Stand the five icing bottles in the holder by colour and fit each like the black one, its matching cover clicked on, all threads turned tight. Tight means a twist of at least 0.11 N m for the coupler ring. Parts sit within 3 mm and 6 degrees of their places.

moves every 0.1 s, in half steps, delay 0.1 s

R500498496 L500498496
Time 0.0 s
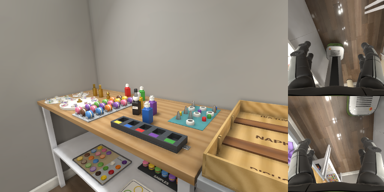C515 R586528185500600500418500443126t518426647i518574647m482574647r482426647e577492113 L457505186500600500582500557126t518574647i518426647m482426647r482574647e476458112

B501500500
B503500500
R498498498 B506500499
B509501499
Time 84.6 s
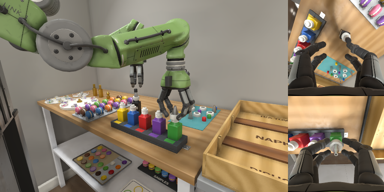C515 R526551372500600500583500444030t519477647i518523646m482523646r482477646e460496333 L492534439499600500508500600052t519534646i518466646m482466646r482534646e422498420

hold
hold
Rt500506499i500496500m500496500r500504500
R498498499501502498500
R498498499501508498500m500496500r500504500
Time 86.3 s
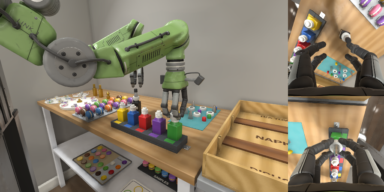C515 R526552372500600499426500433009t519488645i518514645m482513645r482487645e461505334 L492534439499600500508500600052t519534646i518466646m482466646r482534646e422498420

R498498499500616500500
R498498499500616500500
R498500499500616500500
R498500499500618500500
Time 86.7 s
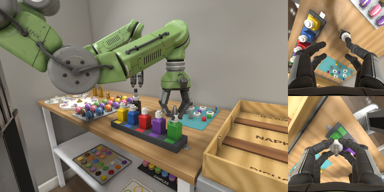C515 R526552372500600499400500509009t519488645i518514645m482513645r482487645e462509335 L492534439499600500508500600052t519534646i518466646m482466646r482534646e422498420

R498498499502618501500
R498498499502616501500e505508503
R498498499500618500500
R498498499500618500500e504502502
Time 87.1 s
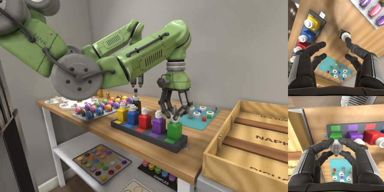C515 R526552372499600500440500580009t519488645i518514645m482513645r482487645e462512335 L492534439499600500508500600052t519534646i518466646m482466646r482534646e422498420

R498498499500616500500e502500501
R498500499500616500500e500496500
R498500499500618500500
R498498499500618500500e502506501
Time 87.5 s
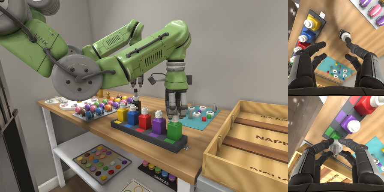C515 R526552372500600500519500598009t519488645i518514645m482513645r482487645e462512335 L491534439499600500508500600052t519534646i518466646m482466646r482534646e422498420

R498498499500618500500e502502501
R498498499500618500500e498500499
R498498499501618498500e498502499
R498498499501616498500e498500499
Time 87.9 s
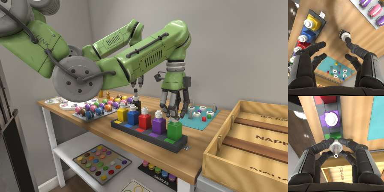C515 R526552372500600500586500551009t519488645i518514645m482513645r482487645e462513335 L492534439499600500508500600052t519534646i518466646m482466646r482534646e422498420

R498500499500616500500
R498500499500616500500
R498498499500610500500
R498498499500572500500
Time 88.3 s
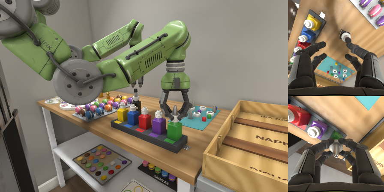C515 R526552372500600500596500474009t519488645i518514645m482513645r482487645e463515335 L491534439499600500508500600052t519534646i518466646m482466646r482534646e422498420

R498498499500530500500
hold
hold
R498496499t499514493i500478489m500478490r500521490
R498496499500498500500t500505498i500492497m500492497r500507497
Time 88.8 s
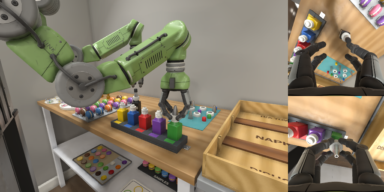C515 R526552372500600500592500461009t519488645i518514645m482513645r482487645e463515335 L492534439499600500508500600052t519534646i518466646m482466646r482534646e422498420

R498496499500496500500t500499500i500501500m500501500r500499500
R497498501500492500500t500499500i500501500m500501500r500499500
R497498501500482500500t500499500i500501500m500501500r500499500
R498498499500466500500t500498500i500501500m500501500r500499500
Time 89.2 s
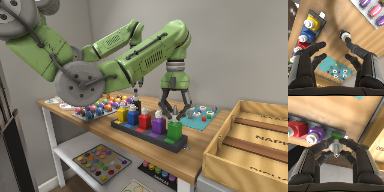C515 R526552372500600500594500465014t520486646i518516646m482516646r482485646e463515335 L492534439499600500508500600052t519534646i518466646m482466646r482534646e422498420

R498492499500440500500t500494500i500505500m500505500r500495500
R498488499501418498500t499492500i500507500m500507500r500493500
R498488499501398498500t499492500m500507500r500493500
R498492499500386500500t499496501i500503501m500504501r500496501
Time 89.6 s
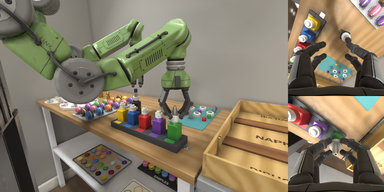C515 R526550372500600501599500511026t519480646i518521646m482520646r482480646e463512335 L492534439499600500508500600052t519534646i518466646m482466646r482534646e422498420

R498496499498380499500r500499501
R498498499500380500500
R497498501500378500500t500501500i500499500m500499500r500501500
R498498499500378500500
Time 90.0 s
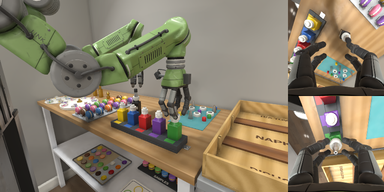C515 R526550372500600501558500582030t519477647i518523647m482523647r482477647e462508335 L492534439499600500508500600052t519534646i518466646m482466646r482534646e422498420

R498500499500378500500
R498498499501378498500
R498498499501380498500
R498498499500380500500
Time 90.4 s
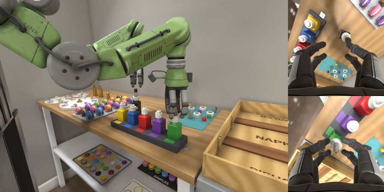C515 R526550372500600500475499597029t519478647i518523647m482523647r482477647e461504334 L492534439499600500508500600052t519534646i518466646m482466646r482534646e422498420

R498498499500380500500
R497500501500378500500
R497500501501378498500
R498498499501378498500
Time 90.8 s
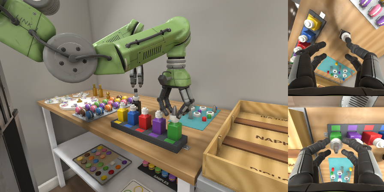C515 R526550372499600500410499544029t519478647i518523647m482523647r482477647e461501334 L492534439499600500508500600052t519534646i518466646m482466646r482534646e422498420

R498498499499380497500
R498498499498380499500
R496500498500378500500
R498498499500378500500e498496499
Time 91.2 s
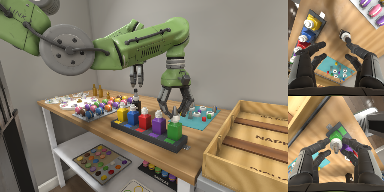C515 R526550372500600499408499460029t519478647i518523647m482523647r482477647e460497334 L491534439499600500508500600052t519534646i518466646m482466646r482534646e422498420

R498500499501378498500e498504499
R498498499501378498500e500502500
R498498499500380500500e500500500
R498498499500380500500
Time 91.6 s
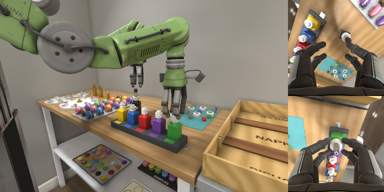C515 R526550372500600500471500404029t519478647i518523647m482523647r482477647e460497333 L492534439499600500508500600052t519534646i518466646m482466646r482534646e422498420

R497502501500378500500e500504500 Le500498500
R498504499500378500500
R498508499500378500500e498502499 Le500496500
R498510499500386500500e498502499
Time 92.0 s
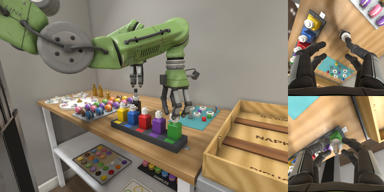C515 R526550372500600500553500415029t519478647i518523647m482523647r482477647e460497333 L492534439499600500508500600052t519534646i518466646m482466646r482534646e422498420

R498506499501426498500e498504499
hold
R498498499500496500500
hold
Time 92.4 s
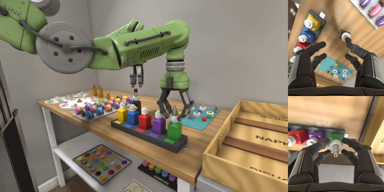C515 R526552372501600500584500446029t519478647i518523647m482523647r482477647e459497333 L492534439499600500508500600052t519534646i518466646m482466646r482534646e422498420

hold
R498502499t500503500i500497500m500496500r500503500
R498502499500502500500t500505500i500495500m500494500r500505500
R498502499500508500500i500495500r500505500
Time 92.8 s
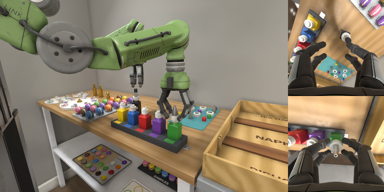C515 R526552372500600500584500446024t519480646i518521647m482520647r482480647e460497333 L492534439499600500508500600052t519534646i518466646m482466646r482534646e422498420

R498500499500516500500t500505500i500495500m500494500r500505500
R498500499500532500500t500505500i500495500m500494500r500505500
R498498499500552500500t500505500i500495500m500494500r500501500
R497498501500580500500t500503499i500494498m500493498r500506498
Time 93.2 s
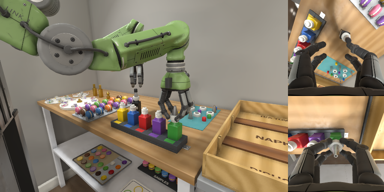C515 R526552372500600500570500428016t519484647i518516647m482515648r482483647e460498333 L491534439499600500508500600052t519534646i518466646m482466646r482534646e422498420

R498500499500602500500t500511495i500483492m500482491r500518492
R498500499500614500500t500519490i500472485m500471484r500529485
R498498499500618500500t500522489i500470483m500469482r500532483
R498498499500618500500m500471484
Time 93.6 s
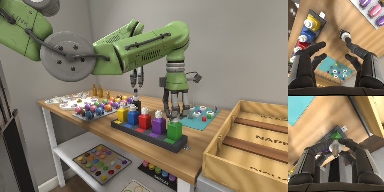C515 R526552372500600500500500400009t520487645i518513645m482511645r482487645e460502334 L492534439499600500508500600052t519534646i518466646m482466646r482534646e422498420

R497498501500616500500
R497498501500616500500i500471484
R497498501500618500500
R498498499500618500500
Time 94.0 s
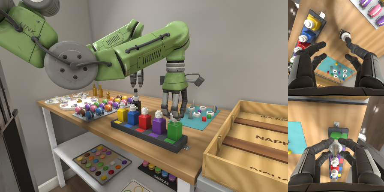C515 R526552372500600500426500433008t520488645i518513645m482511645r482487645e461506334 L491534439499600500508500600052t519534646i518466646m482466646r482534646e422498420

R500498500500618500500
R500498500500616500500
R498500499500616500500
R498500499500616500500
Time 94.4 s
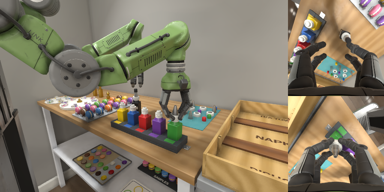C515 R526552372499600500400499509008t520488645i518513645m482511645r482487645e462510335 L492534439499600500508500600052t519534646i518466646m482466646r482534646e422498420

R498498499500618500500
R498498499500618500500e502506501
R498498499500618500500
R498500499500616500500e502500501
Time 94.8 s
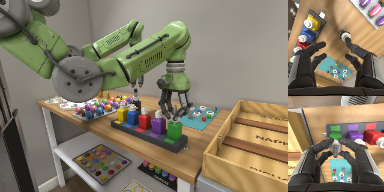C515 R526553372500600500440499580008t520489645i518513645m482511645r482487645e462513335 L492534439499600500508500600052t519534646i518466646m482466646r482534646e422498420

R498500499500618500500e500498500 Le502508501
R498498499500618500500
R498498499500616500500e502502501
R498498499500616500500
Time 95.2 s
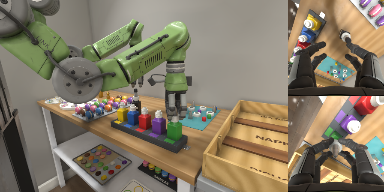C515 R526553372500600500519500598008t520489645i518513645m482511645r482487645e462513335 L492534439499600500508500600052t519534646i518466646m482466646r482534646e422498420

R496500498500616500500t497518490i501471484m501472484r501529484e504502502
R498500499500618500500i501471484m501472484r501529484e502502501
R498498499500618500500i501471484m501472484r501529484e502496501
R496498498500618500500i502471484m502472484r502529484
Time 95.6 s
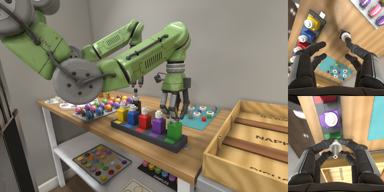C515 R526553372500600500585500552008t520488645i518513645m482511645r482487645e462514335 L492534439499600500508500600052t519534646i518466646m482466646r482534646e422498420

R496498498500618500500i502471484m502472484r502529484
R497498501502616501500i502471484m502472484r502529484
R497498501502610501500i502471484m502472484r502529484
R498498499500570500500i502471484m502472484r502529484
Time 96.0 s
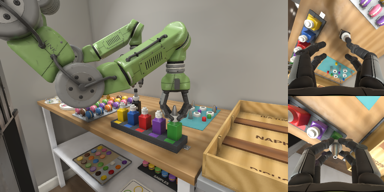C515 R526553372500600500596500473008t520488645i518513645m482511645r482487645e463517335 L492534439499600500508500600052t519534646i518466646m482466646r482534646e422498420

R498498499500528500500i502471484m502472484r502529484
Ri502471484m502472484r502529484
Ri502471484m502472484r502529484
R497498501500500500500i502471484m502472484r502529484
Ri502471484m502472484r502529484
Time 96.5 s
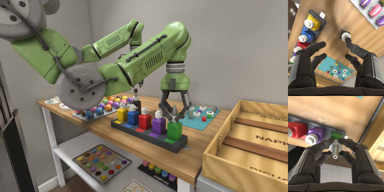C515 R526553372500600500592500461008t520488645i518513645m482511645r482487645e463517336 L492534439499600500508500600052t519534646i518466646m482466646r482534646e422498420

Rt499510496i501484494m501485494r501515494
R498496499t500501500i500499500m500499500r500501500
R498496499500498500500t500499500i500501500m500501500r500499500
R498496499500496500500t500499499i500501499m500501499r500499499
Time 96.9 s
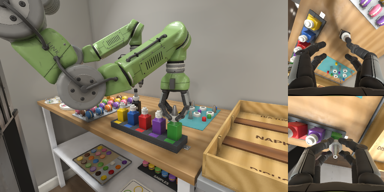C515 R526553372500600500592500462012t520487646i518515646m482513646r482485646e463517336 L492534439499600500508500600052t519534646i518466646m482466646r482534646e422498420

R497498501500488500500t499498499i500501499m500501499r500499499
R497498501500474500500t499498499i500502499m500502499r500498499
R498494499500452500500t499493500i500506500m500509500r500493500
R498490499500430500500t499491501i500508501m500511501r500492501
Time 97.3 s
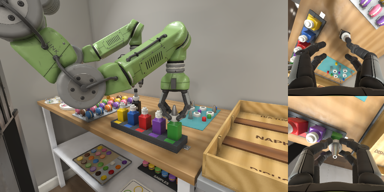C515 R526552372500600500598500480019t520483645i518518645m482515645r482483645e463516336 L492534439499600500508500600052t519534646i518466646m482466646r482534646e422498420

R498488499500410500500t498491501m500511501r500492501
R497490501500400500500t499497501i500502501m500504501r500497501
R498494499500396500500t500501501m500500501r500500501
R498496499500394500500m500498500
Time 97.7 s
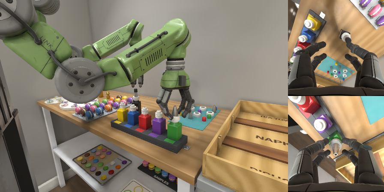C515 R526551372500600500589500546031t518476646i518523647m482524647r482476646e463512335 L491534439499600500508500600052t519534646i518466646m482466646r482534646e422498420

R498498499500392500500
R498498499500392500500r500501500
R498500499500392500500
R498498499500394500500
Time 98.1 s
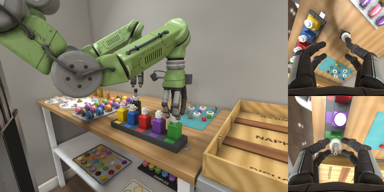C515 R526550372500600500532500595029t519478647i518522647m482523647r482477647e462509335 L492534439499600500508500600052t519534646i518466646m482466646r482534646e422498420

R497500501500394500500
R498502499500394500500
R498506499500394500500
R498510499501394498500
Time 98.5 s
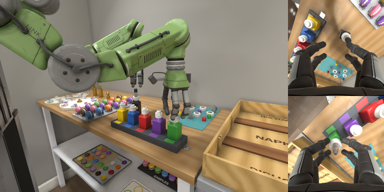C515 R526551372500600500458500591028t519478647i518522647m482523646r482477647e461506334 L491534439499600500508500600052t519534646i518466646m482466646r482534646e422498420

R498508499501416498500
R498504499500456500500
hold
hold
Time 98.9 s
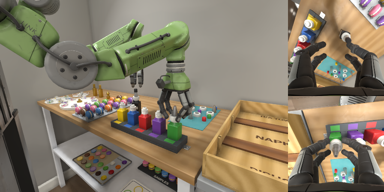C515 R526553372500600500427500568028t519478647i518522647m482523646r482477647e461505334 L491534439499600500508500600052t519534646i518466646m482466646r482534646e422498420

Re493472496
Re493472496
hold
Re498490499 Le500502500
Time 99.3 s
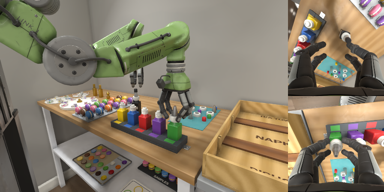C515 R526552372500600500427500569028t519478647i518522647m482523646r482477647e460503334 L492534439499600500508500600052t519534646i518466646m482466646r482534646e422498420

hold
hold
hold
Rt500505500i500495500m500495500r500506500
R496500498500502500500
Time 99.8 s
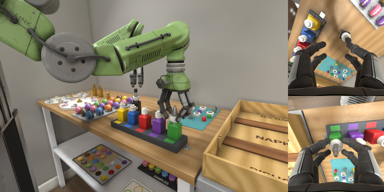C515 R526553372500600500427500569028t519478647i518522647m482523646r482477647e460502334 L492534439499600500508500600052t519534646i518466646m482466646r482534646e422498420

R496500498500508500500t500505500i500495500r500506500
R497500501500516500500t500505500i500495500m500495500r500506500
R497500501501532498500t500505500i500495500m500495500r500506500
R498500499501550498500t500501500i500500499m500495500r500501500
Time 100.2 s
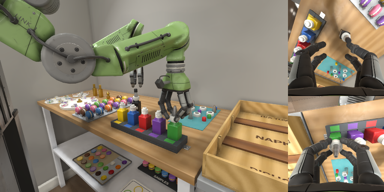C515 R526553372500600500433500574017t519484647i518517647m482517647r482484647e460503334 L491534439499600500508500600052t519534646i518466646m482466646r482534646e422498420

R498500499500568500500t500504498i500494498m500495498r500507497
R498500499500578500500t500513494i500482492m500483492r500519491
R498498499500584500500t500520490i500472487m500474487r500529485
R498498499500584500500t499522489i500468483m500471484r500532482
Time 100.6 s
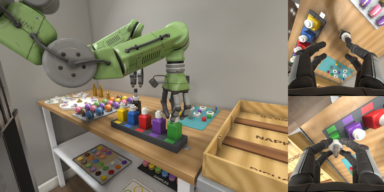C515 R526553372500600500476500597012t519487646i518515646m482514646r482487646e460505334 L492534439499600500508500600052t519534646i518466646m482466646r482534646e422498420

R498498499500572500500r500530483
R497498501500554500500r500530483
R498498499500540500500i500470484
R498498499500528500500
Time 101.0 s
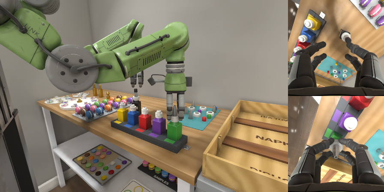C515 R526553372500600500523500597009t520489645i518514646m482512645r482488646e461508334 L492534439499600500508500600052t519534646i518466646m482466646r482534646e422498420

R498498499500524500500t499517492i500473486m500475487r500527486
R497498501500522500500t499519491i500470484m500473485r500529484
R497498501500516500500
R498498499500510500500
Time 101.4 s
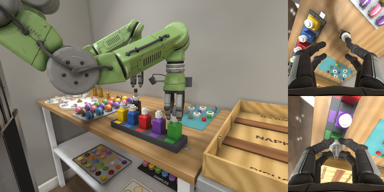C515 R526553372500600500539500592009t520489645i518514646m482512645r482488646e461508334 L492534439499600500508500600052t519534646i518466646m482466646r482534646e422498420

R498498499500508500500
R498498499500508500500
R498498499500508500500
R498498499500510500500
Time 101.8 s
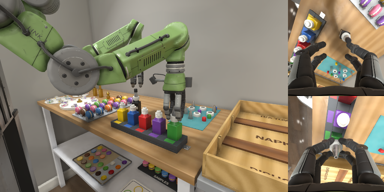C515 R526553372500600500543500590008t520489645i518514646m482512645r482488646e461508334 L492534439499600500508500600052t519534646i518466646m482466646r482534646e422498420

R498498499500510500500
R498498499500508500500
R498498499500508500500
R498498499500508500500
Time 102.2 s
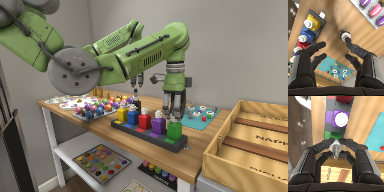C515 R526553372500600500548500588008t520489645i518514646m482512645r482488646e461509334 L492534439499600500508500600052t519534646i518466646m482466646r482534646e422498420

R498498499500510500500
R498498499500510500500
R498498499500514500500
R497498501500520500500
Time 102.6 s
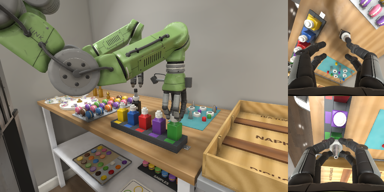C515 R526553372500600499554501584009t520489645i518514646m482512645r482488646e461509334 L492534439499600500508500600052t519534646i518466646m482466646r482534646e422498420

R497498501500524500500
R498498499500524500500t498518490i501470483m501473485r501529483
R497498501500524500500i501470484m501473486r501529484
R497498501500500500500i501469484m501474486r501528485
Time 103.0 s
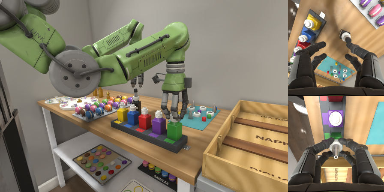C515 R526553372500600499566501575010t520488646i518514646m482511645r482489645e462510335 L492534439499600500508500600052t519534646i518466646m482466646r482534646e422498420

Rt498520489i501470483m501475486r501528484
Ri501470483m501475486r501528484
Ri501469484m501475487r501528484
Ri501469483m501475486r501528484
